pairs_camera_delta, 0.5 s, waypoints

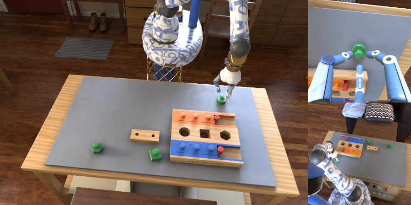R 335 -49 1053, 0 66 75, 86 39 -34, 38, tips 0 -27 147, 23 13 147, -23 14 147. Base. Camera 843, 1 -65 -76

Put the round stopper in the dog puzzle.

position x=-2 y=+19 z=+21 grip=-9 thumb thumb_x=+0 thumb_y=+6 thumb_z=+0 index index_x=-5 index_y=-2 index_z=+0 middle middle_x=+5 middle_y=-2 middle_z=+0 | base forward=+0 left=+0 turn_left=+0.0
